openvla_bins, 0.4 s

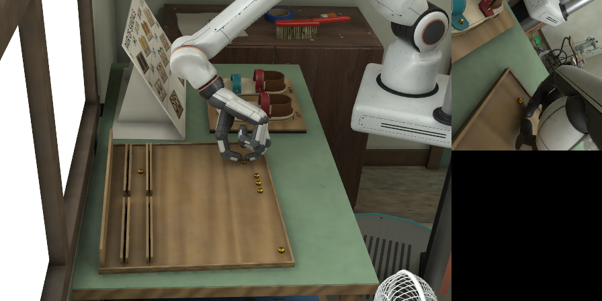R 44 30 1648, 0 98 18, 99 -2 11, 0, tips 24 52 155, 26 80 157, 9 62 94, -14 58 84, -30 58 75. Base. Camera 923, 4 -84 -54

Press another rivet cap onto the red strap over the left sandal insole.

129 114 122 128 128 128 0 128 128 128 128 128 128 128 130 125 128 130 126 128 129 126 128 128 128
